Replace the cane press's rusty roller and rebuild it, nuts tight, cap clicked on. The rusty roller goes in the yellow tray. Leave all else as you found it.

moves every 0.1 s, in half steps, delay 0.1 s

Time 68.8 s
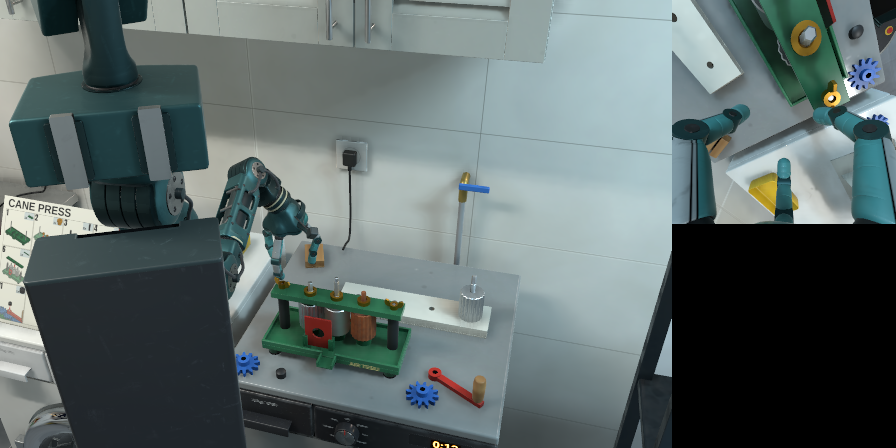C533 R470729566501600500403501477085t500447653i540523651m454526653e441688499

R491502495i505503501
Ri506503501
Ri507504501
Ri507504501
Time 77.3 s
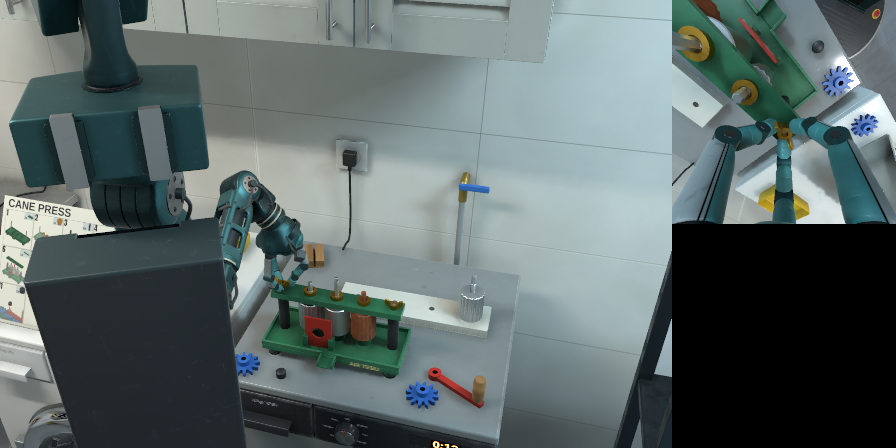C533 R468730550500600500400500498017t500483653i514508653m486508653e438695488

Rt500513495i488493492m514492492
Rt500512495i487492492m514492491
Rt500509496i488493494m512493493
R499498497i489494494
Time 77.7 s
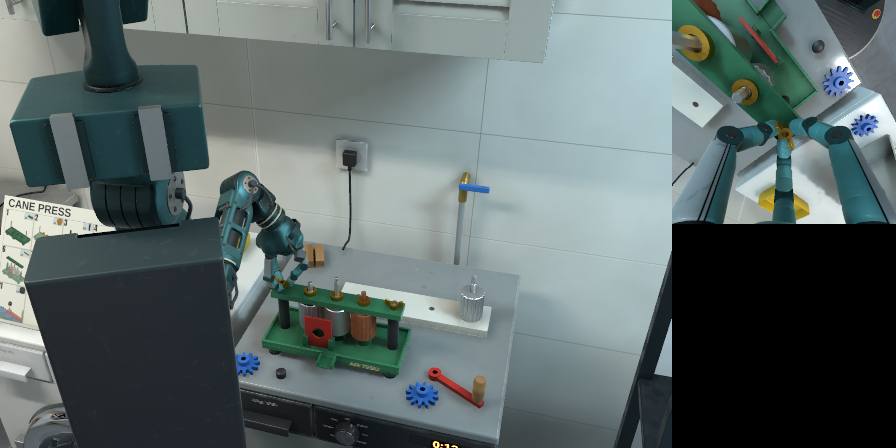C533 R468730550500600500400500498013t500486652i514508652m488507652e439695488

R498488499t500510496i488493493m513493493
R496478498t500511495i486492492m515492492
R484472500500496500500t500512494i484491491m516491490
R466478504500490500500t500508496i489494494m511494494
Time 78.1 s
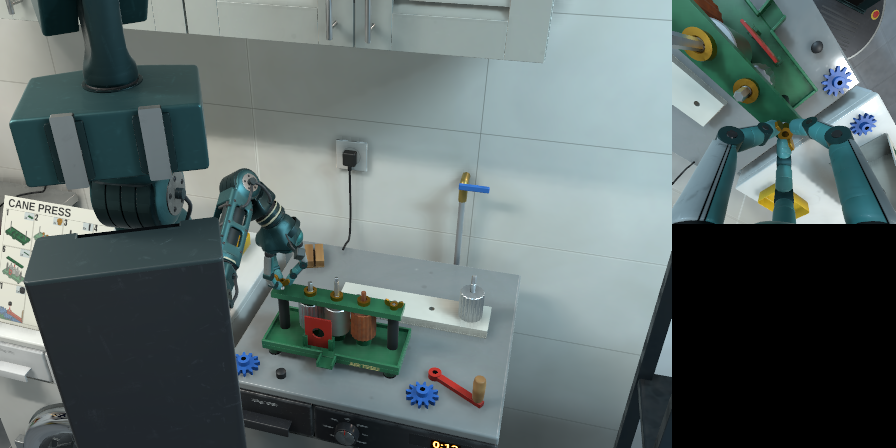C533 R468728550500600500400500498013t500487652i514508652m488507652e439695489

R435502510500480500500m511494494
R413530514500472500500
R404550514500466500500m512494494
R406556513500462500500t500509495i488494493m512494493
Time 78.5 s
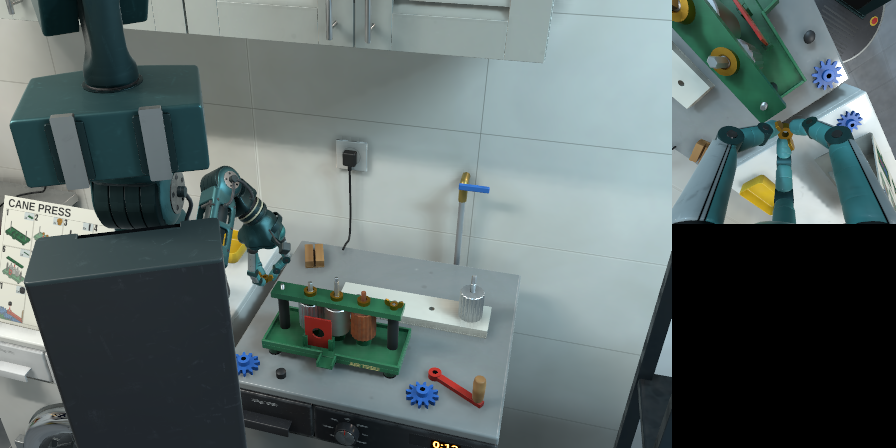C533 R456728551500600500401500485013t500487652i514508652m488507652e434695488

R409558512500460500500t500510495i486493492m514493492
R414558512501460503500t500512494i485492491m516492491
R416564511501460503500i484492491m516492490
R419570511502462501500i484492491m516492490
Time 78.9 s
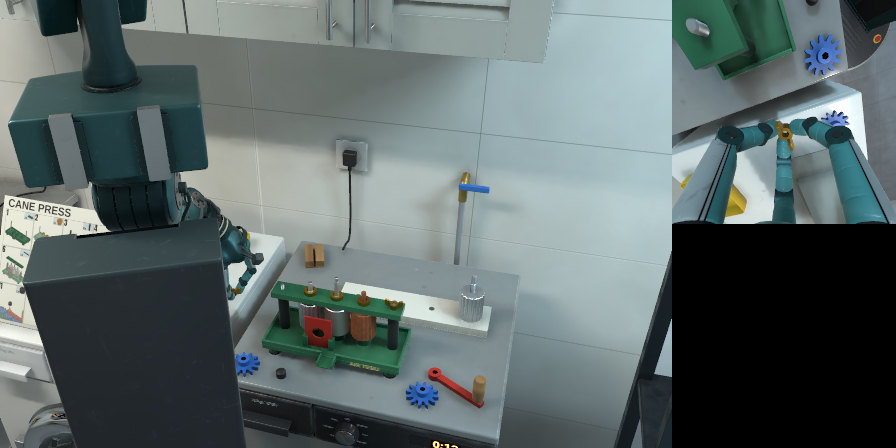C533 R435742554500600499410500456013t500487652i514508652m488507652e427698482

R426582510500464500500i484492491m517492490
R441590509500468500500i484492491m516493491
R463580505502476501500i484492491m516493491
R483562502502486501500i484492491m516493491
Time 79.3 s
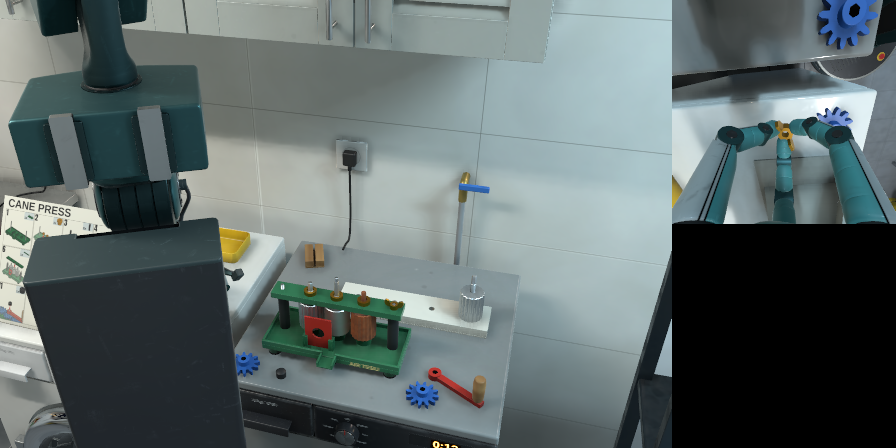C533 R423756556501600499422500437012t500487652i514508652m488507652e424698481

R497544501i484492491m516493491
R502528501i484492491m516493491
R502514501t500510495i486494493m514495493
R500506500t500508496i489495495m511496495
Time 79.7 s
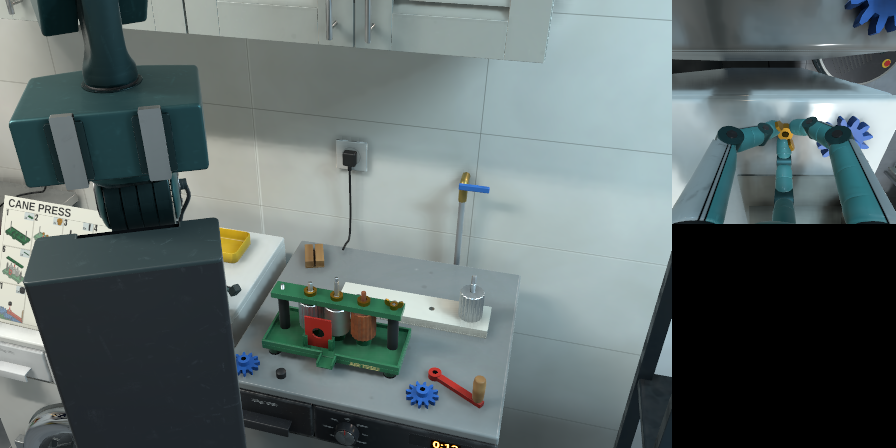C533 R420767556501600499427500432012t500487652i514508652m488507652e424697482

Rt500510495i487494493m513496493
Rt500511494i485493492m515495492
Rt500509495i488495494m512496494
Rt500503499i496498499m504498499
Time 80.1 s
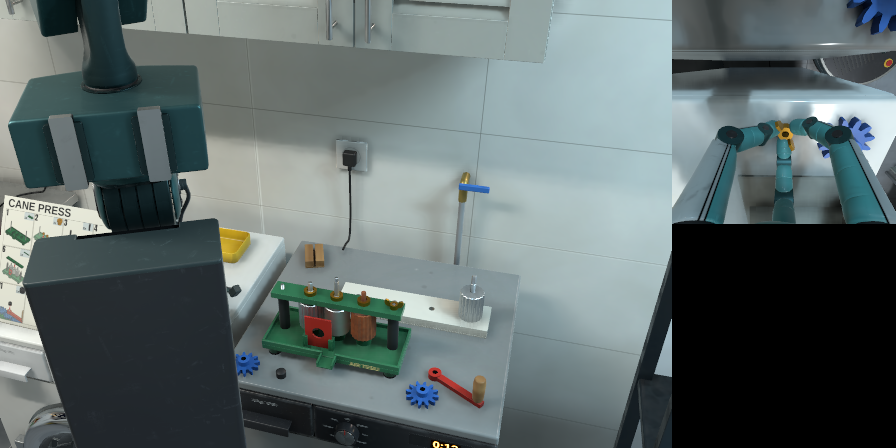C533 R420767556501600500427501432012t500487652i514508652m488507652e424697482

R500504500t500499500i501500500m499500500
R500502500t500499500i501501500m499501500
Rt500498500i502501500m498501500
Rt500498500i502501500m498501500
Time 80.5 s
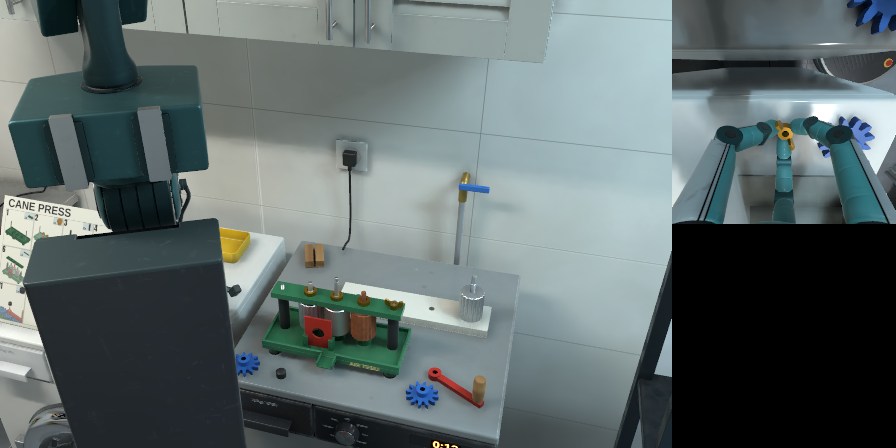C533 R420767556501600500427500432015t500485652i515509652m487507652e424697482

R501498498t500493500i505503500m494504500
R501490498t500485500i512507500m487507500
R500482500
R500480500t500493501i505503501m493504501
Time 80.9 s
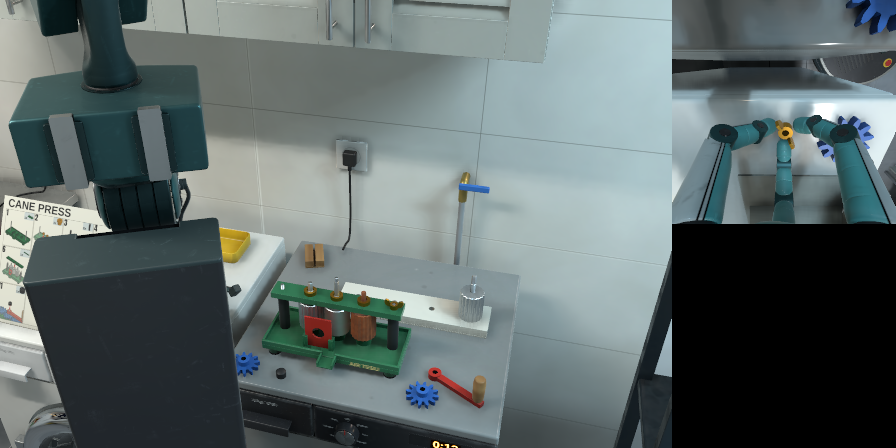C533 R420765556501600500426500432034t500475652i523513652m479512652e424698481

R503482499i500500501m498501501
R503488499
Rt500501500
hold
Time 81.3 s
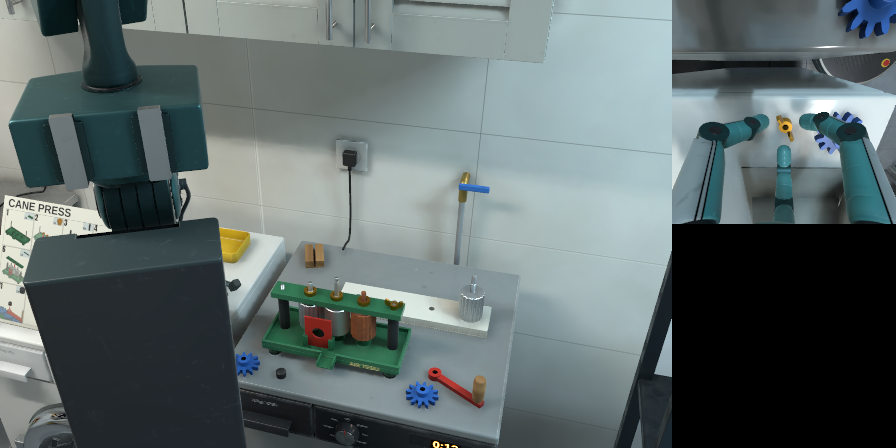C533 R421762556501600500426500432041t500471653i525515653m475514653e424698481

hold
hold
R518492512t500498500i502501500m498501500
R541484525500502500500t500492500i507504500m493504500
R565476540502506501500t500487500i511507500m489507500
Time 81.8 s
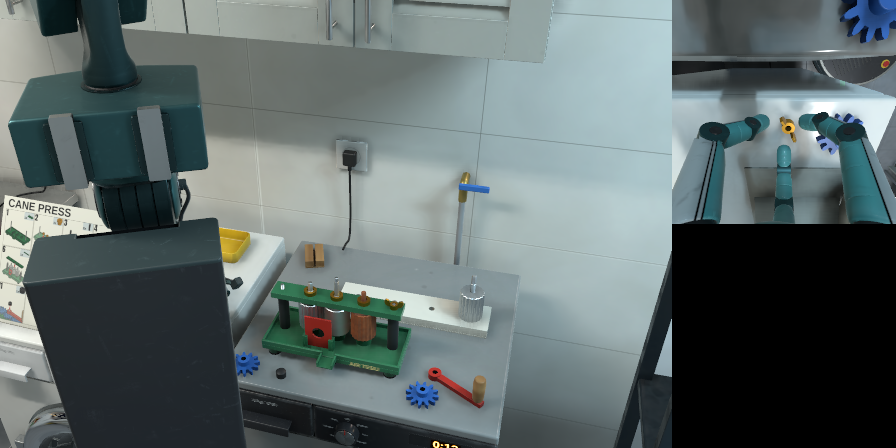C533 R424761558501600500426500433045t500469653i527515653m473515653e425697483

R581470551500508500500t500483500i515508500m485508500
R590464556500510500500t500482500i516509500m484509500
R592464557500510500500
R591466554500510500500
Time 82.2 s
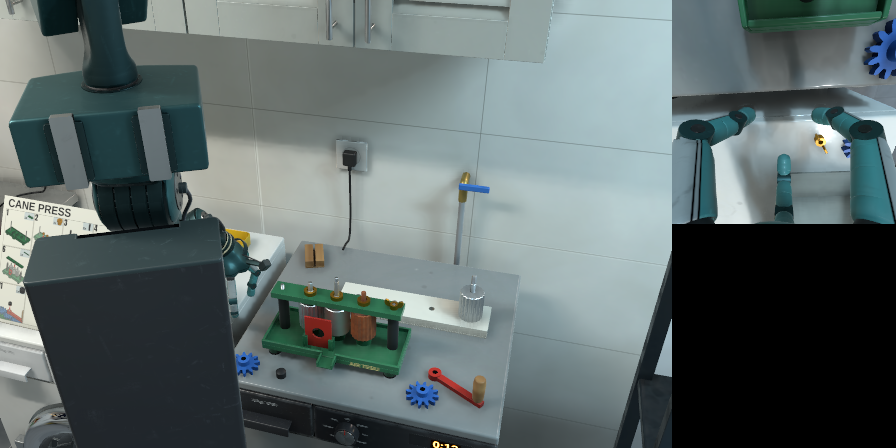C533 R439755568500600500422500437080t500451653i542524653m458524653e429694490

R590464556500510500500
R590464556501512498500
R593464555501514498500
R595462552501514498500
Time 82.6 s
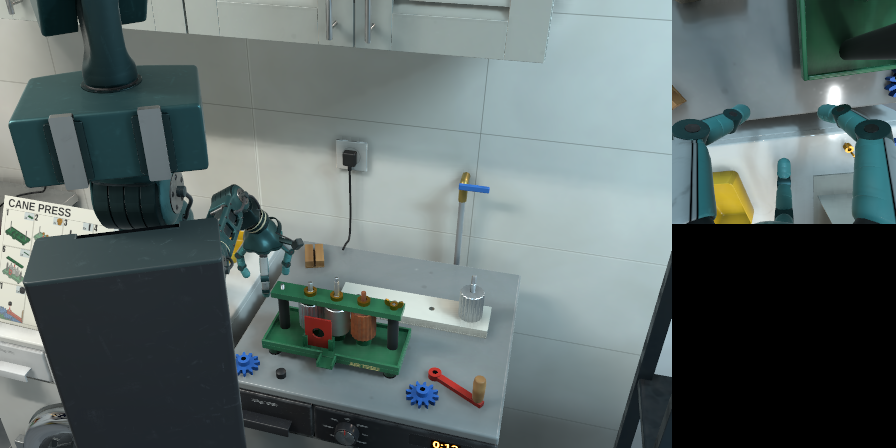C533 R458748579500600499418500443089t500447653i546526653m454526653e436687502

R596460545500514500500
R598458529500514500500
R600458509501514498500
R597458485501514498500
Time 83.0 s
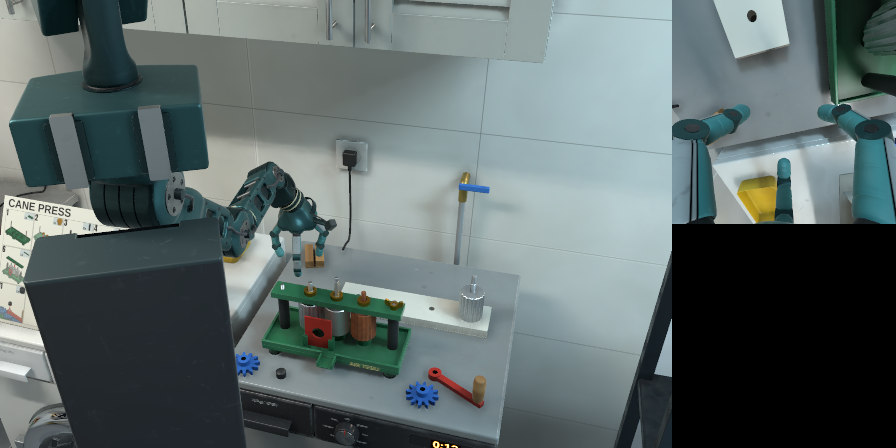C533 R478740587500600499412499452090t500447653i546526653m454526653e446675515

R592456461501514498500
R584458441500514500500
R576462428500514500500
R571464420500514500500
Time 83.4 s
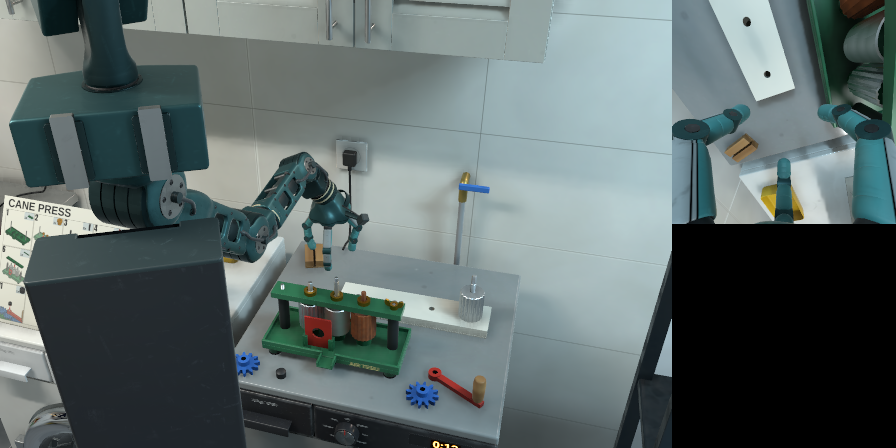C533 R496731578500600500408500461090t500447653i546526653m454526653e454675512

R567466418500512500500
R567466418500512500500
R568466421498512499500
R569466419498510499500
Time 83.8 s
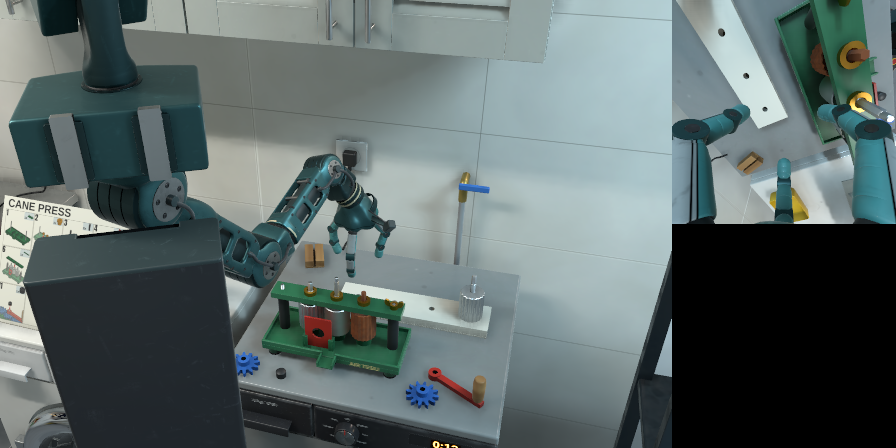C533 R512723560500600500405500470090t500447653i546526653m454526653e461682500

R569468419497510501500
R570476417499510502500
R565488422500508500500
R549508440
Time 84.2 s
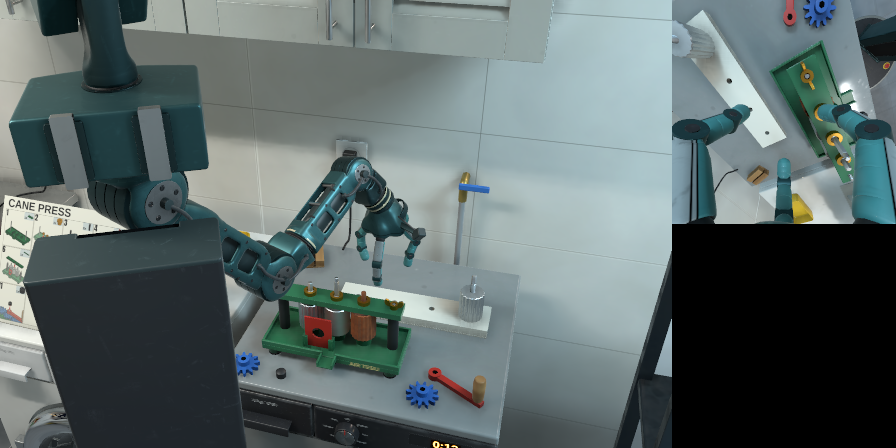C533 R525718545500600500403500476090t500447653i546526653m454526653e466683495

R528522465498504499500
R512520486
hold
hold
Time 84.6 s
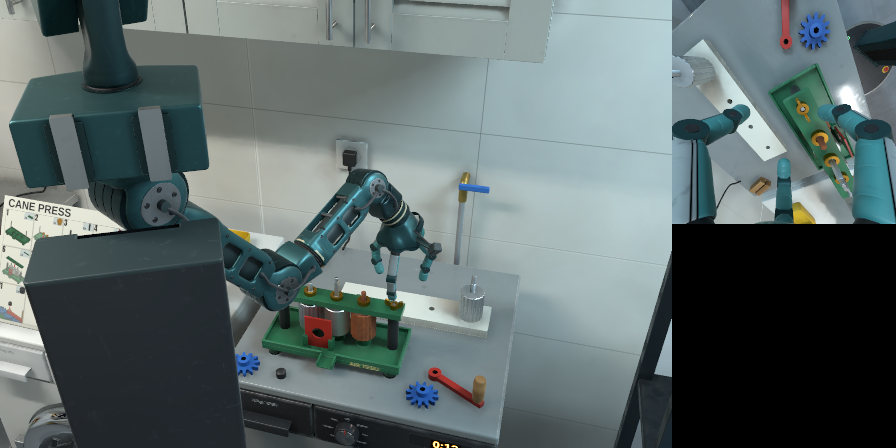C533 R530722539500600500402500478090t500447653i546526653m454526653e469685490

hold
hold
hold
R500500500
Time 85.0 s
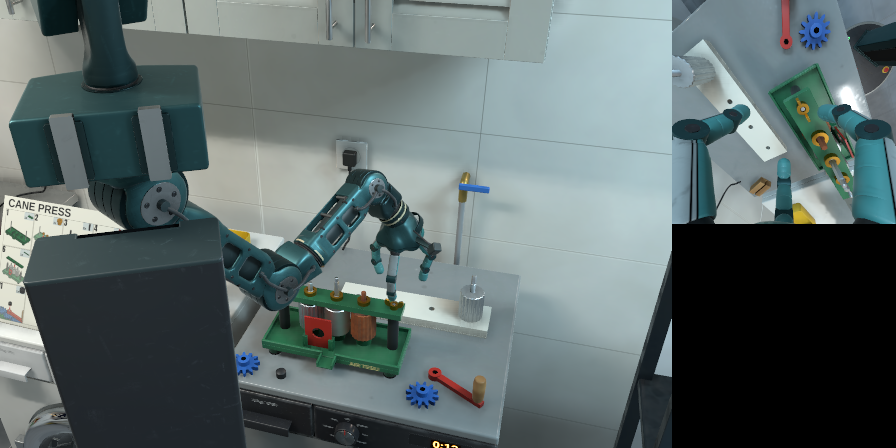C533 R530722539500600499402500478090t500447653i546526653m454526653e469685490

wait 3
R500520500
R499538502
R499544502
R503536504
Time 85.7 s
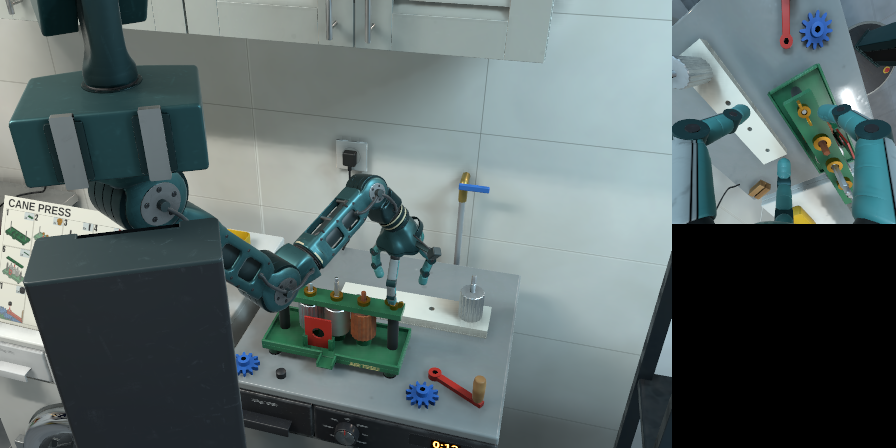C533 R530725539500600499402500478090t500447653i546526653m454526653e468685490

R510522503
R513508505
R518498505
R516498504
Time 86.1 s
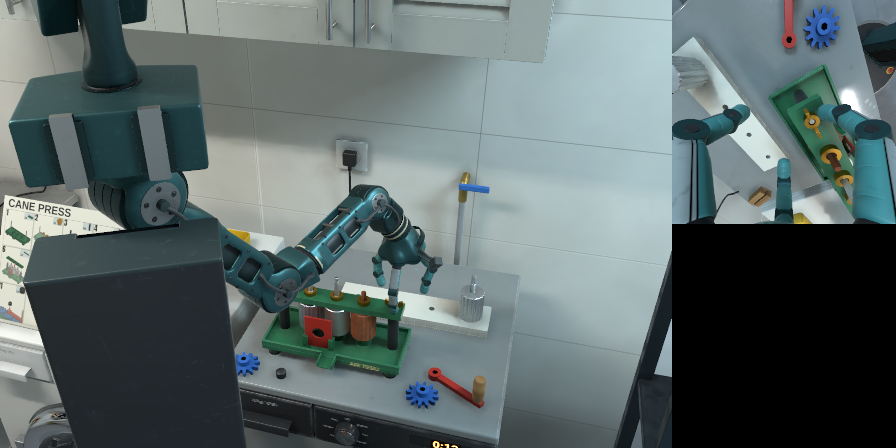C533 R532730540500600499402500478090t500447653i546526653m454526653e469685490

R515500506
R512500507
R510500508
R507498508
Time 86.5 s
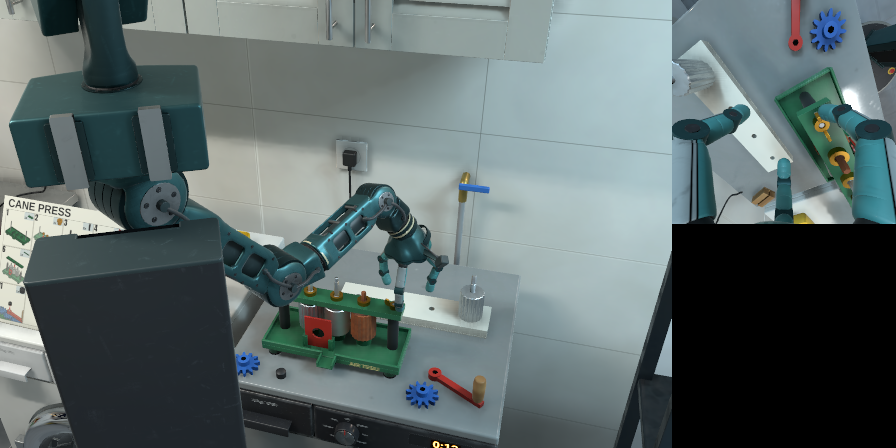C533 R535730541500600499402500478090t500447653i547527653m454526653e471683491

R506498510
R507498513
R503500515i495497499
R500500516
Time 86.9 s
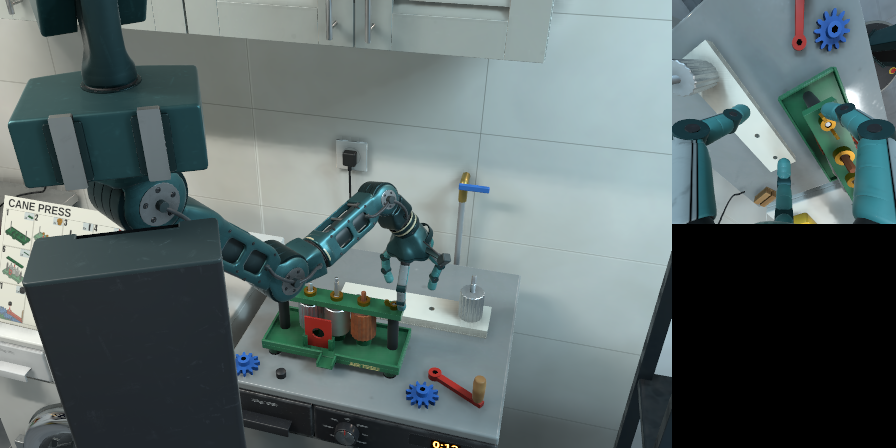C533 R536730543500600499402500478093t500447653i550529653m454526653e472681493

R495500518i494496499
R491500520
R484500521i494496500
R477500517502500501500
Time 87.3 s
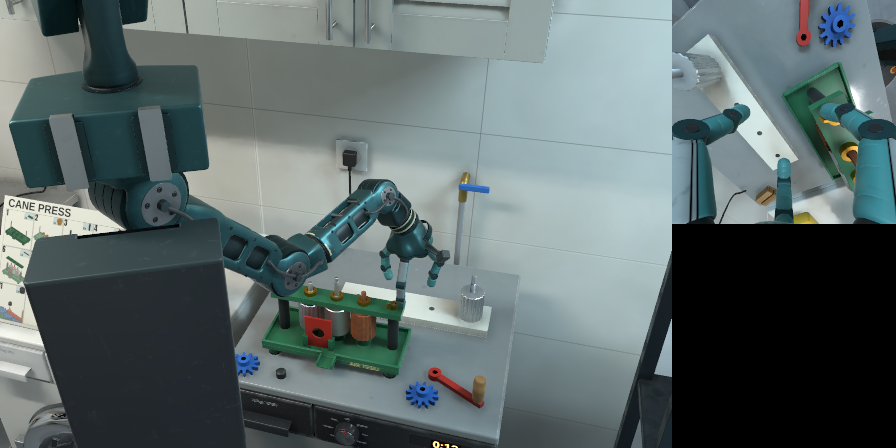C533 R536730546501600499402500478091t500447653i548528652m454526653e472680495

R471502512i494497500
R470500504i498499500
R470500500
R473502492
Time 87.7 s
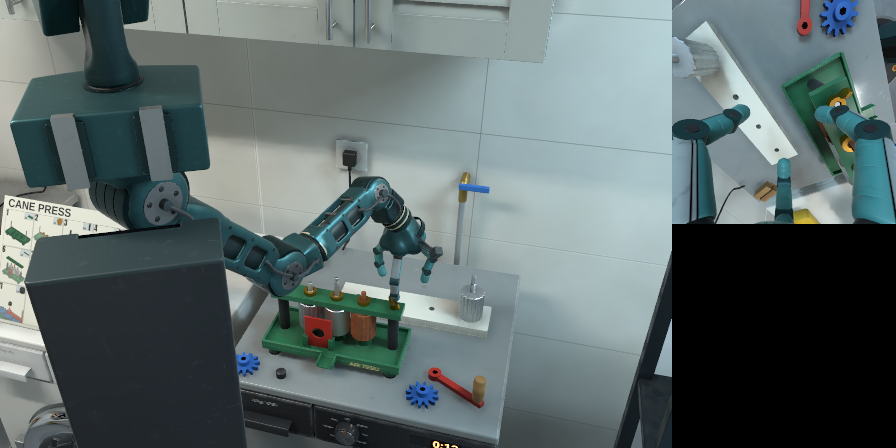C533 R532730548500600500403500477087t500447653i542524652m454526653e470681495

R478504486i503502501
R483504481i504502501
R489504478i505503501
R496504475i506504501
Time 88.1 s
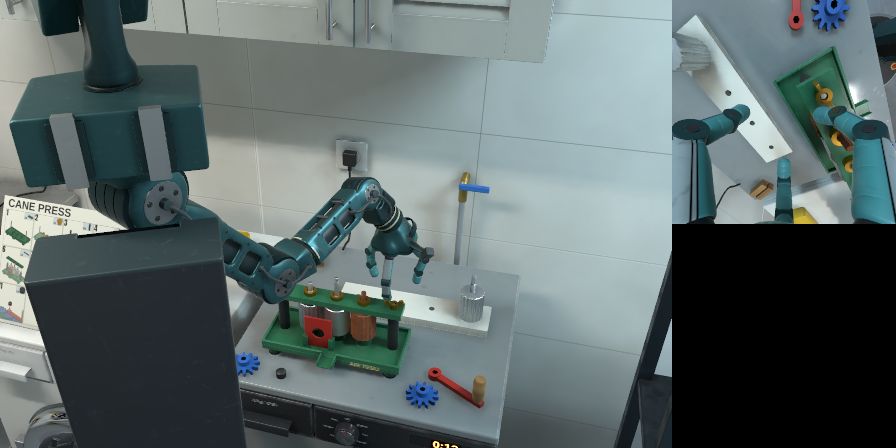C533 R528730546500600500403500477086t500447653i541524652m454526653e467684493

R503504474i507504500
R509502475i507504500
R517500477i507504500
R521500482i506503500
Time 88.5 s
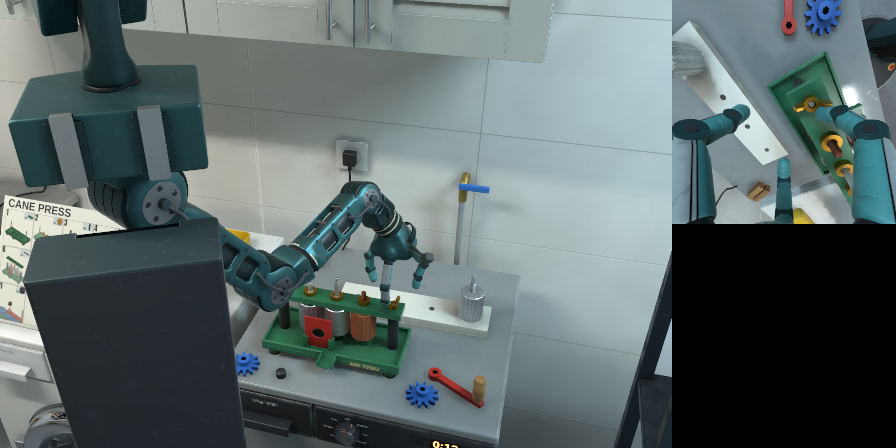C533 R528730542500600500402500478089t500447653i545526653m454526653e467686490

R525500488
R526500494
R527500501i501500499
R524500506i499499499
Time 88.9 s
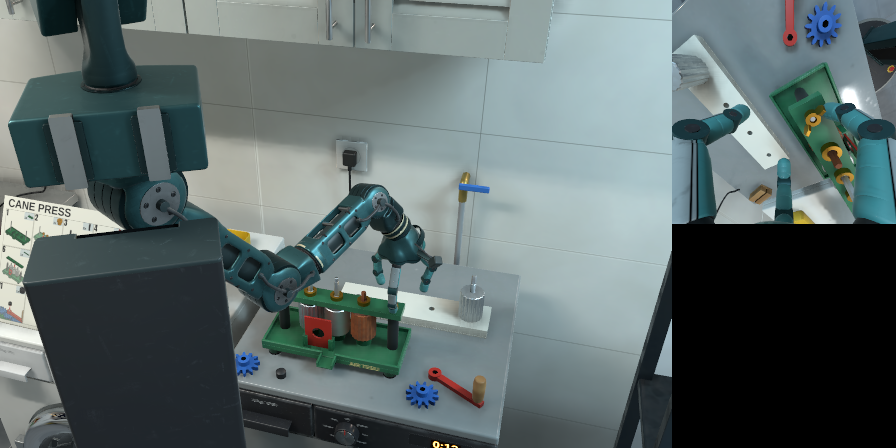C533 R532730540500600500402500478094t500447653i551529653m454526653e470684490

R519498511i497498500
R515498515i496497500
R507500520i495497500
R501500523i494496500
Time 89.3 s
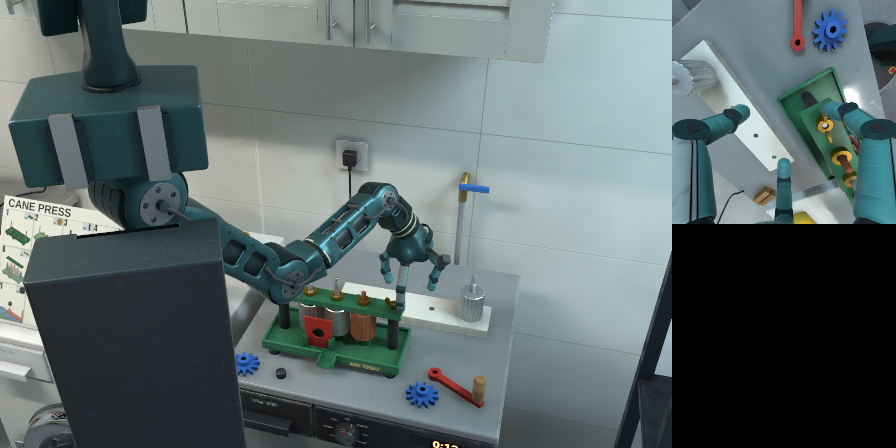C533 R536730541500600500402500478094t500447653i551530652m454526653e472682492

R494500524i493496500
R488500523i492495500
R482500520i492495500
R475500516i492496500
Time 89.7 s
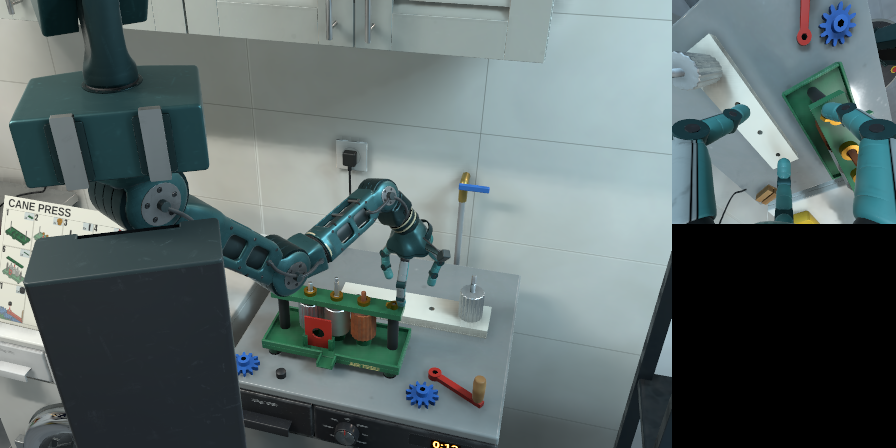C533 R536730545500600500402500478092t500447653i549528652m454526653e473680495

R468502512i493496500
R467502507
R469502499i498499500
R473502492
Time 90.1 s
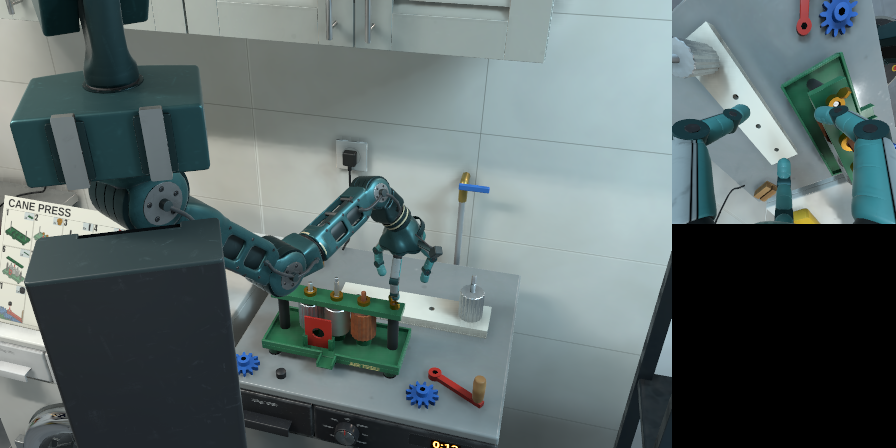C533 R531729548500600500403500477086t500447653i541523652m454526653e469682495

R478504486i503502501
R485502482i505503501
R492504477i506504501
R497502476i507504501
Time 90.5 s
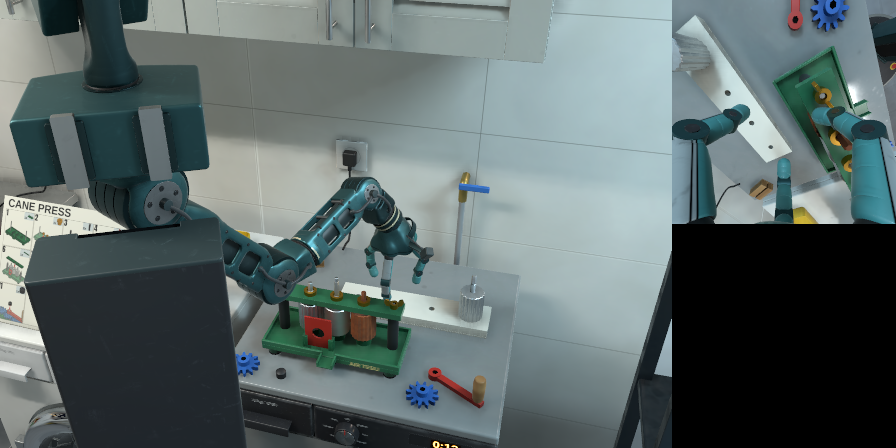C533 R527729546500600500403500478086t500447653i540523652m454526653e467684493

R504502477i508504500
R510502478i508505500
R518502480i508505500
R523500483
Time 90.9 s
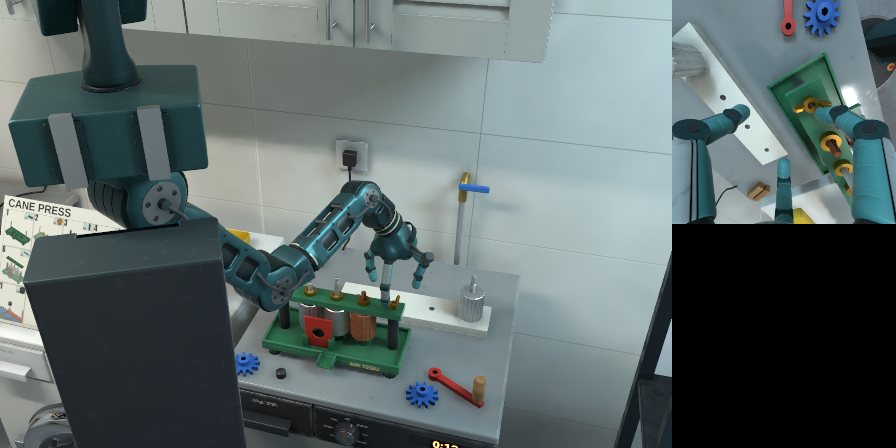C533 R528730542500600500402500478089t500447653i544526653m454526653e467686491

R525498491
R527498497i502501499
R526498503
R521500507i499499499
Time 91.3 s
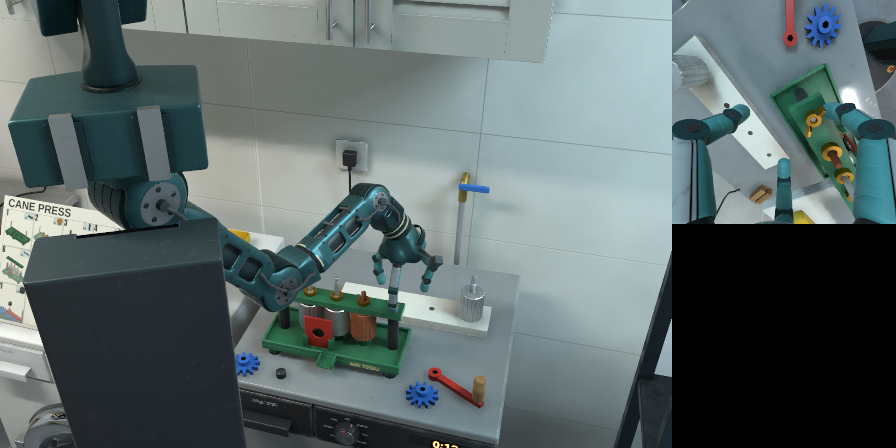C533 R533730540500600500402500478094t500447653i551529653m454526653e470684491

R518498512i497498500
R514498517i496497500
R507498520i494497500
R501500523i493496500
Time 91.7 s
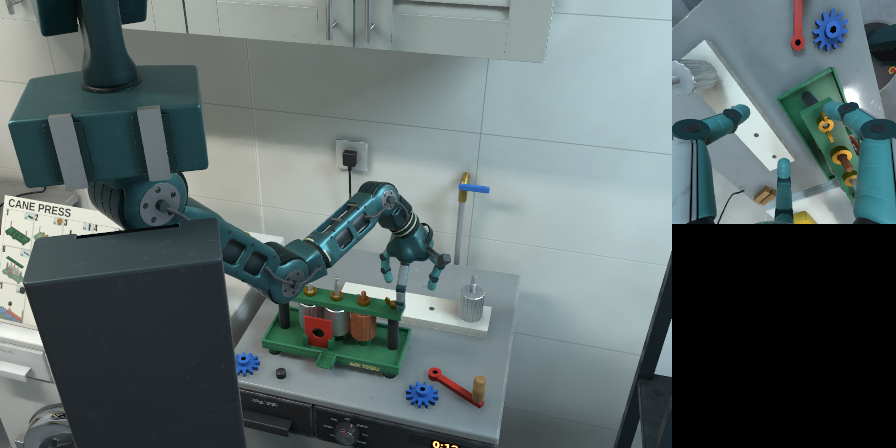C533 R536730542500600500402500478094t500447653i552530652m454526653e472681492

R492500523i492496500
R488500523i492495500
R481500519i492495500
R475502516i492496500
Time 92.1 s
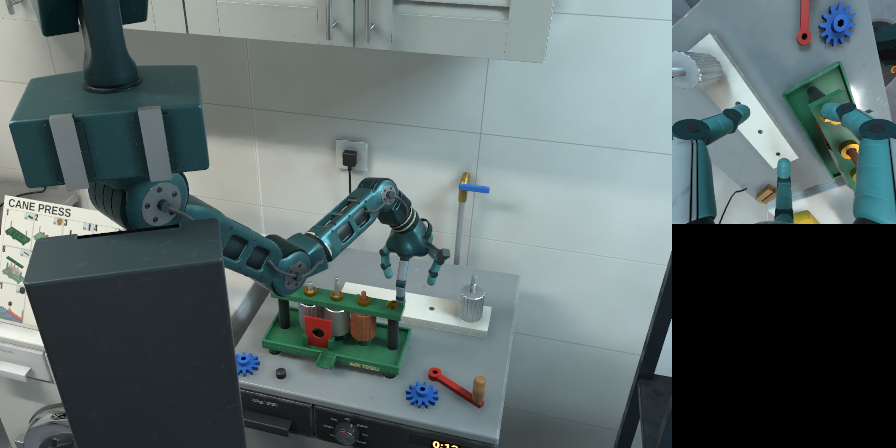C533 R536729546500600500402500478092t500447653i549528652m454526653e472680495

R469502511
R469502506
R470502497i498499501
R474502493i501501501
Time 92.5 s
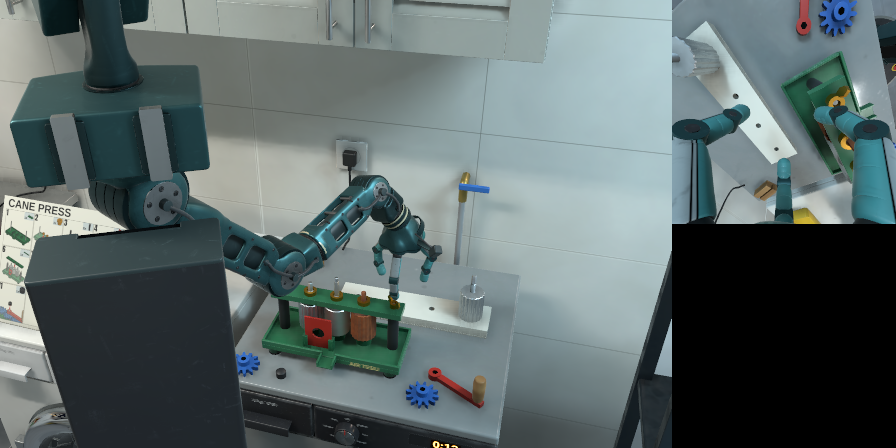C533 R531729548500600500403500477086t500447653i541524652m454526653e470681495

R482504490i503502501
R491504495i505503501
R497504496i506503501
Ri507504500
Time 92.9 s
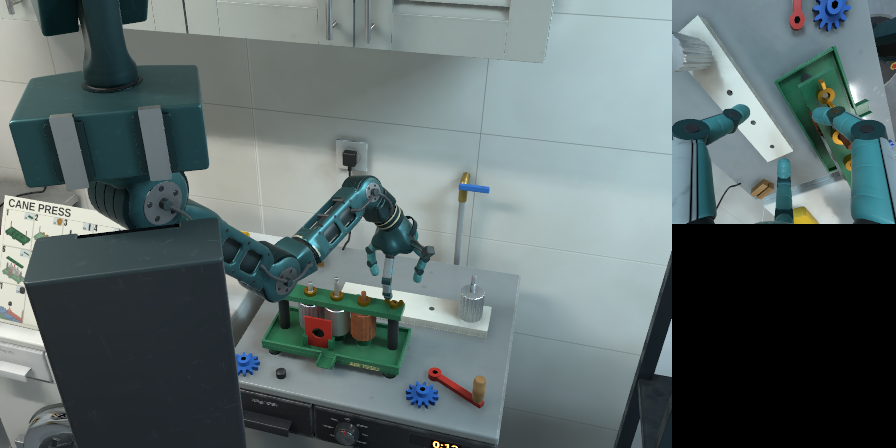C533 R528729547500600500403500478086t500447653i540523653m454526653e468683494

Ri507504500
R495504493i507504500
R492502486i507504500
R490502481i507504499
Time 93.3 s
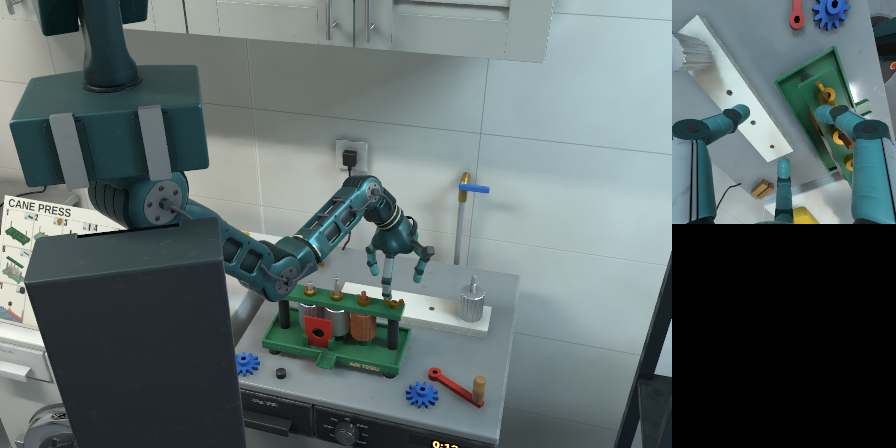C533 R528729547500600500403500478088t500447653i544525653m454526653e468683494

R492502477
R500502475
R508502477
R515500481
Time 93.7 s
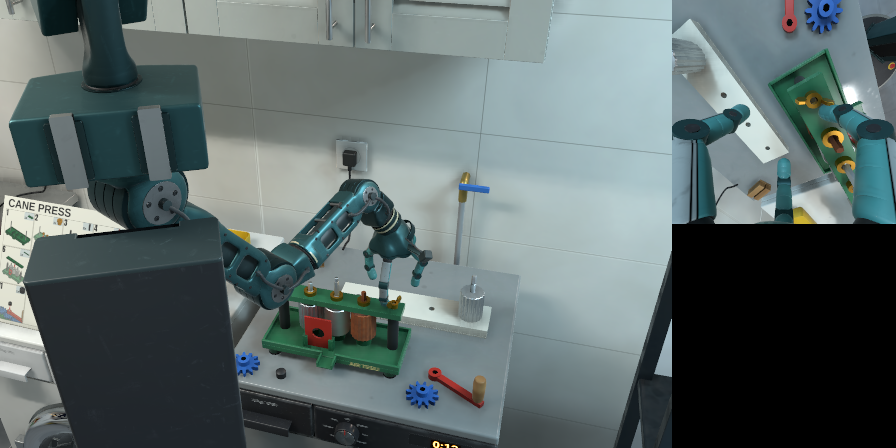C533 R527730543500600500402500478091t500447653i548527652m454526653e467685491

R520500484
R524498490i501500500
R526498494
R525498500i499500500
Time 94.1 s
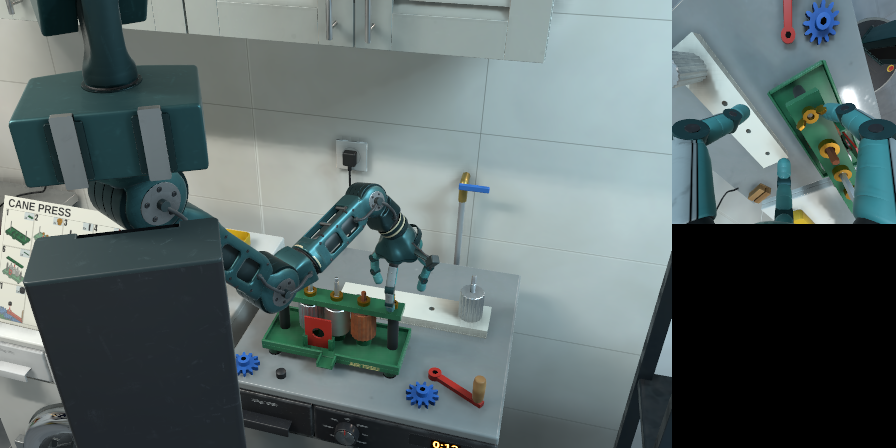C533 R530730540500600500402500478092t500447653i549528652m454526653e468685490

R522500505i498499500
R519500511i497498501
R516500516i496498501
R510500519i495497501
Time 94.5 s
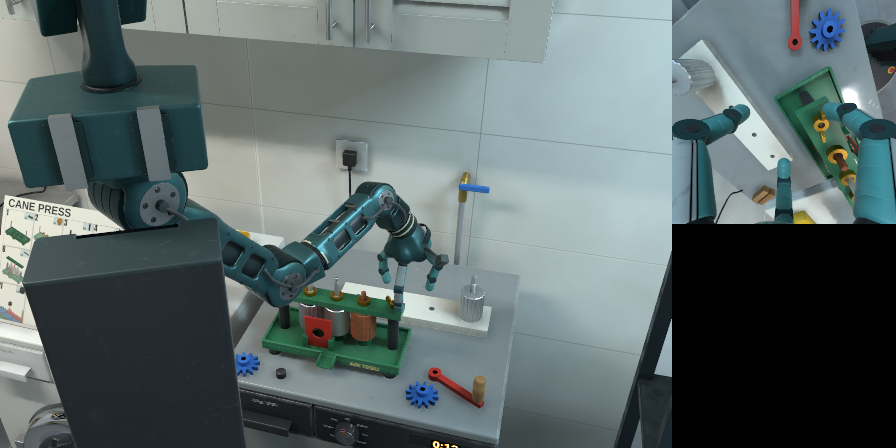C533 R535729541500600500402500478093t500447653i551529652m454526653e472682492

R504498523i494496500
R496500523i493496500
R490500522i492496500
R484500521i492495500
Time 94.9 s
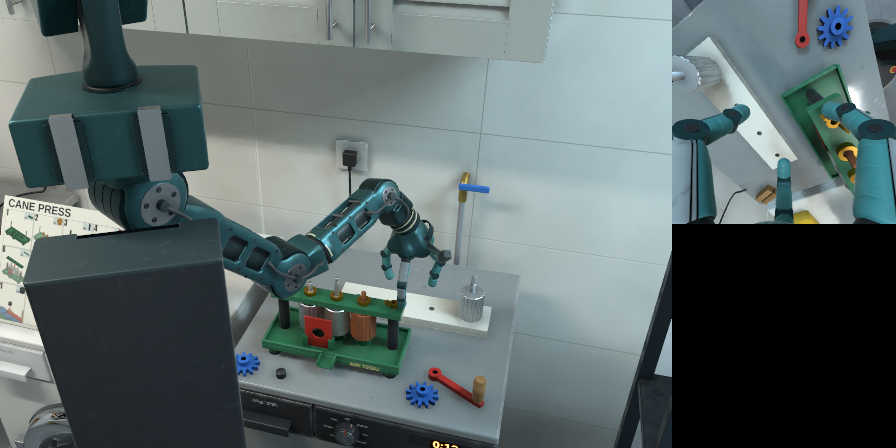C533 R536729544500600500402500478093t500447653i550529653m454526653e473680494

R479500518i492496499
R472502514
R468500508
R468500501
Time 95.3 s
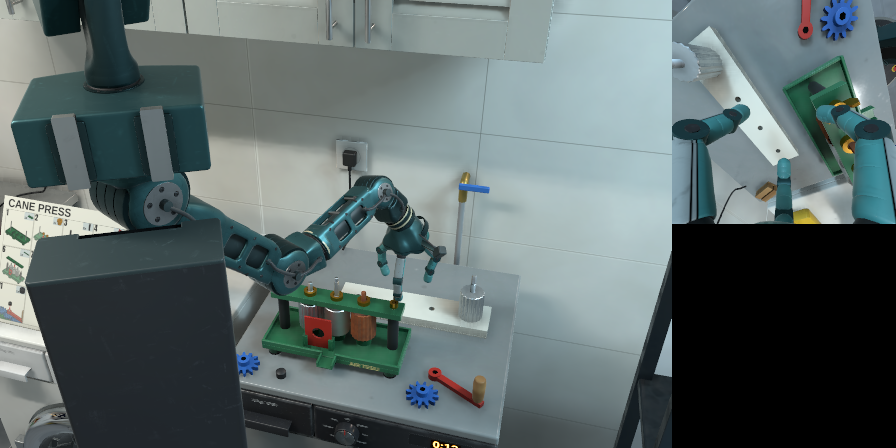C533 R534729547500600500403500477088t500447653i544525652m454526653e471680495

R472502494
R477504488i502501501
R482504483i504502501
R488504480i506503501
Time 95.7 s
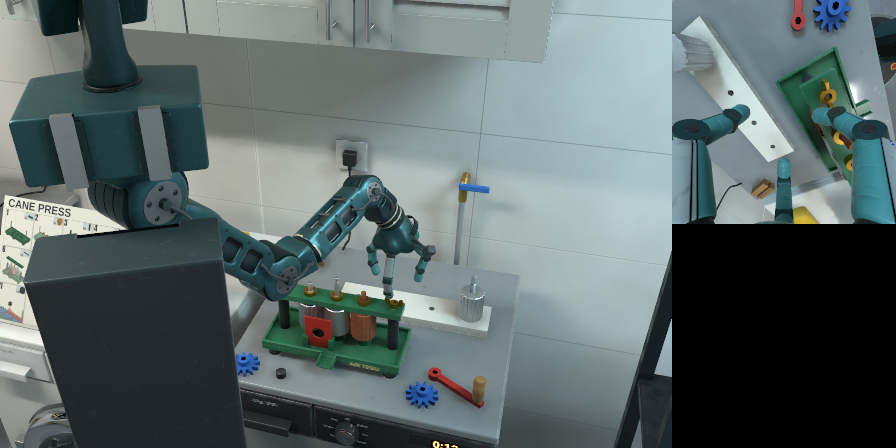C533 R528729547500600500403500477085t500447653i540523652m454526653e468683494

R495504477i507504501
R499502477i508505501
R506502476i509505500
R514502478i509505500
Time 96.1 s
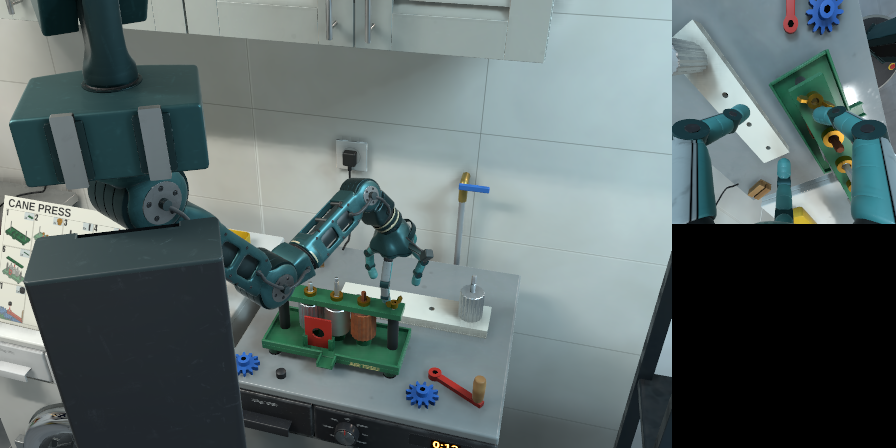C533 R527729544500600500403500478086t500447653i542524653m454526653e467685492

R522502480
R524500486i505503500
R527498492
R528498499i501501499
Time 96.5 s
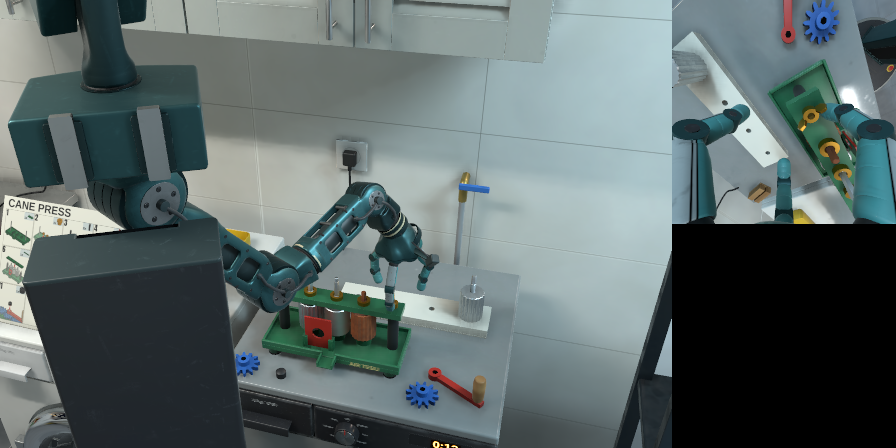C533 R531729540500600500402500478093t500447653i550529653m454526653e469685490

R524500506i499499499
R519500511i497498500
R515498515i496498500
R508500518i495497500
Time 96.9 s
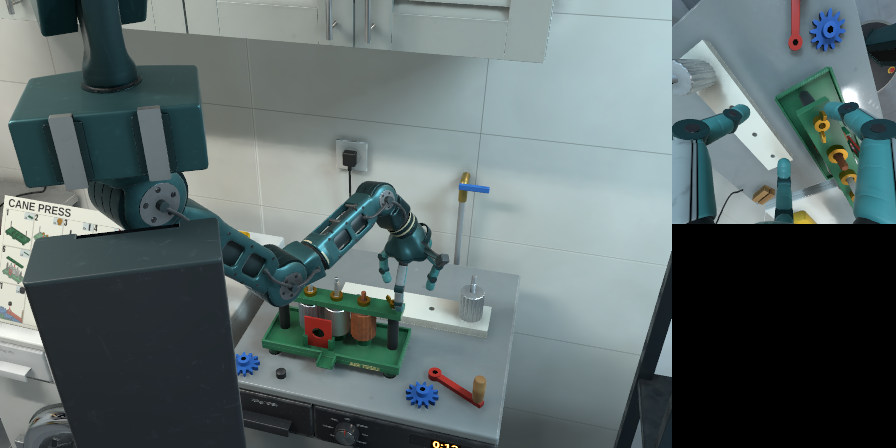C533 R535729541500600500402500478094t500447653i552530652m454526653e472682492

R504500523i494496500
R497500523i493496500
R489500519i497498501
R484500516
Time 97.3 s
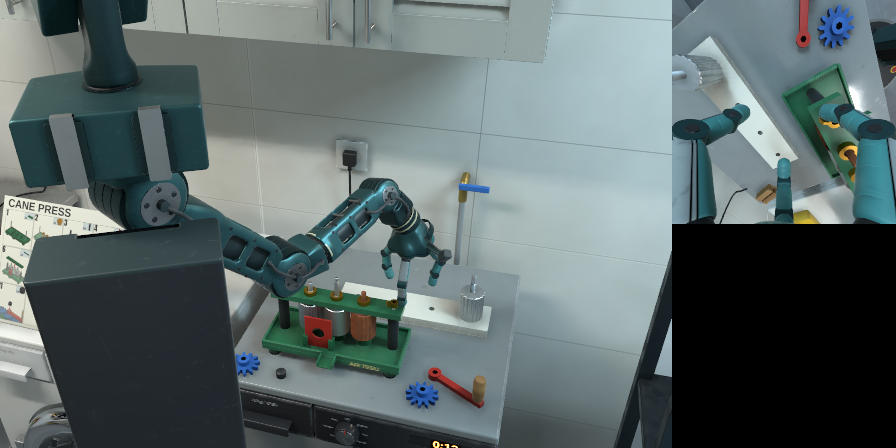C533 R536729545500600500402500478090t500447653i547527652m454526653e473680494

R483500511
R482500508i501500500
R484500505
R487500502
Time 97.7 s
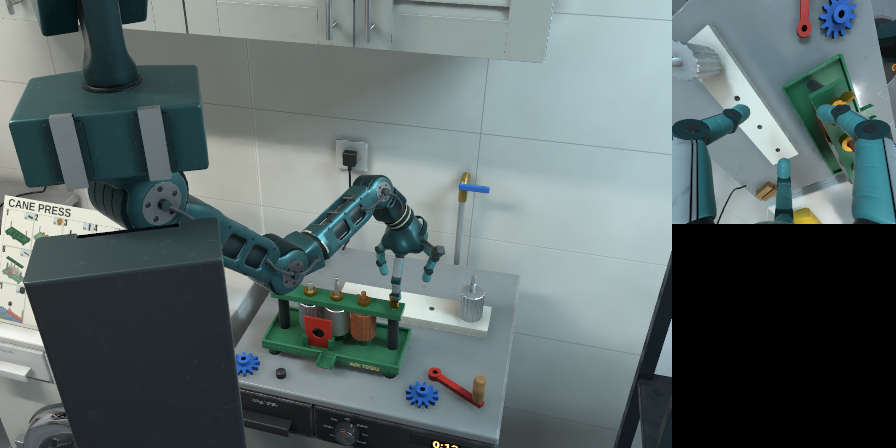C533 R533729548500600500402500478089t500447653i545526653m454526653e471680496

R493500501
hold
hold
R501500498
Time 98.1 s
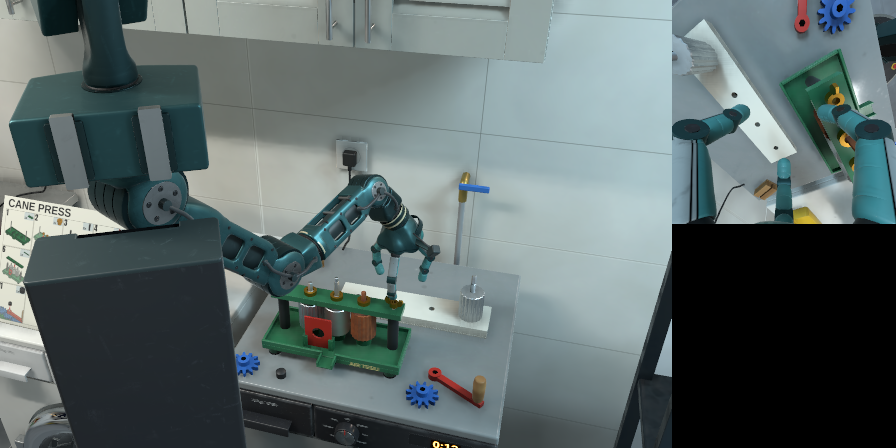C533 R531729548500600500402500478089t500447653i546526653m454526653e470681495

R502494496t500505500i496498500m504498500
R499480493t500510500i491495500m509495500
R496468486t500512500i490494500m510494500
R494466481t500512500i490494500m510494500
